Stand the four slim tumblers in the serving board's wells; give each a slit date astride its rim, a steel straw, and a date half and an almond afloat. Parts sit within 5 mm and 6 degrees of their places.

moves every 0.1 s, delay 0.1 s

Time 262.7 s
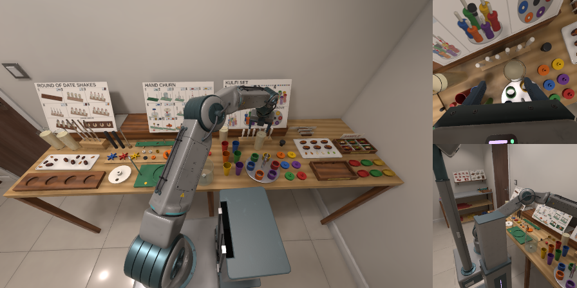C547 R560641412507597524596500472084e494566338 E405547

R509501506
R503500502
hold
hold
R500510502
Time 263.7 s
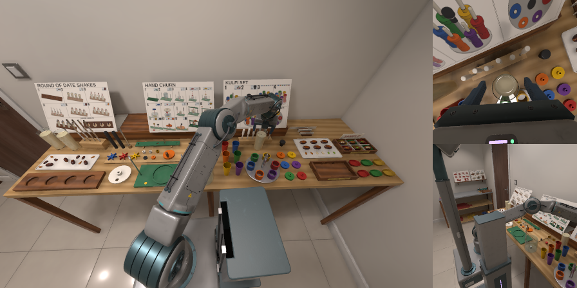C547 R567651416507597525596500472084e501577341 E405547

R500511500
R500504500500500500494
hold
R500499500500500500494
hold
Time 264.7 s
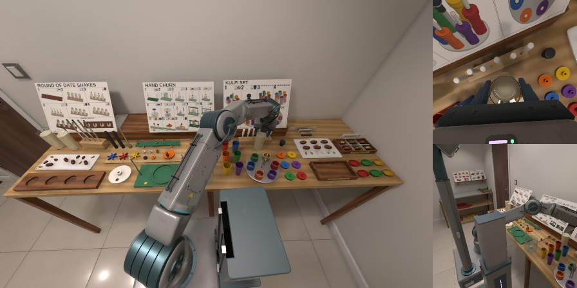C547 R567656416507597525596500472060e501579342 E405547

hold
R499500500500500500494
hold
hold
R500487500
R499472499
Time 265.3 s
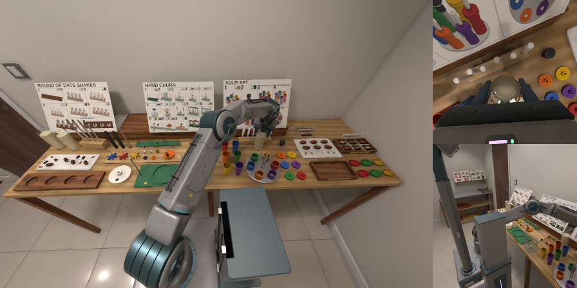C547 R567656416508597524596500472059e501579342 E405547

R493453498
R484443495
R472441493
R462445490
R456449489
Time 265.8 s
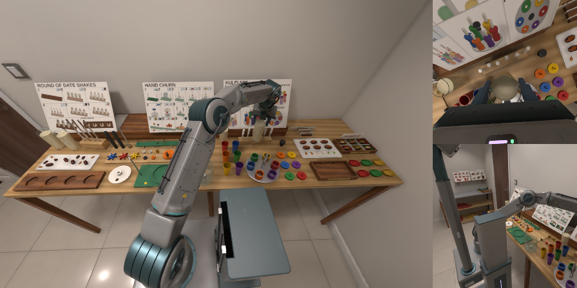C547 R558631414508597525596500472059e495566338 E405547

R454450489e462464482
R452454488
R448459487
R444465486
R441471485
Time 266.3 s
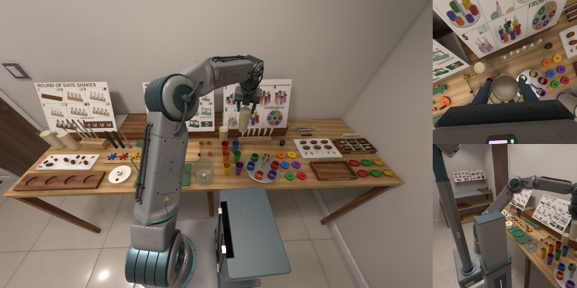C547 R533608408508597525596500472059e475546326 E405547

R439478485
R437484484
R436490484
R435494484
R435497484
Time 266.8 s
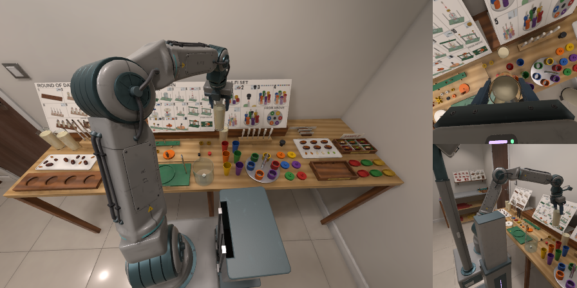C547 R500599399508597525596500472059e458533308 E405547

R435498484
R435498484
R435499484
R435499484
R436499484
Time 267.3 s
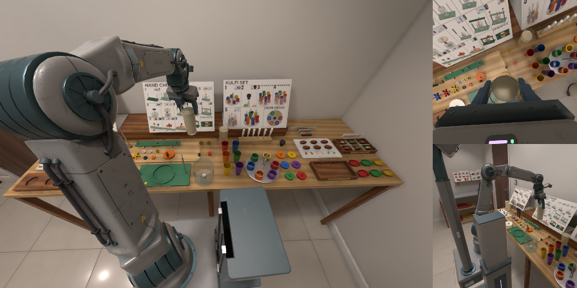C547 R465599391508597525596500472059e451527292 E405547

R436499484
R436498484
R435498484
R435499484
R435499484
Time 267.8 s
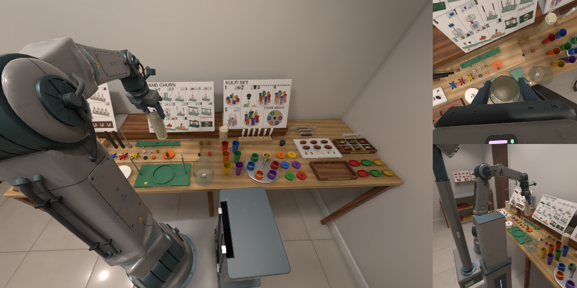C547 R430599382507597524596500472059e447525284 E405547

R436499484
R436499484
R436499484501499500500
R435501484
R436503484
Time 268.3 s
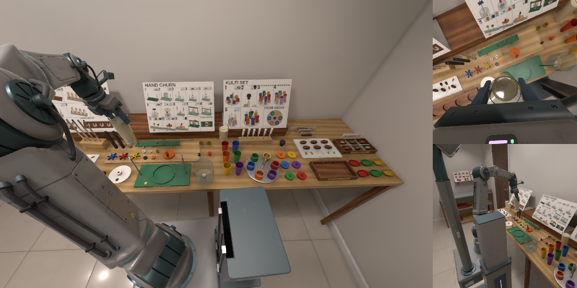C547 R396599373507597525596500473059e436528283 E405547

R437508484
R438514485
R440521485
R443527486
R447533487
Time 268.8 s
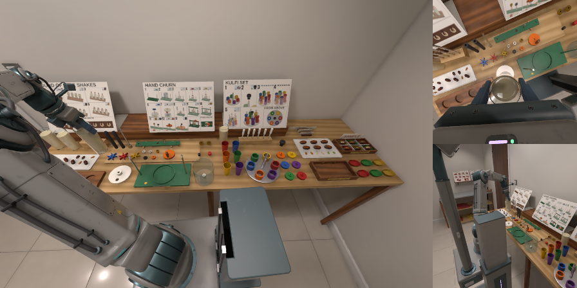C547 R363607365507597525596500473059e418536285 E405547

R450539488
R453544489
R457547489
R460546490
R465543491
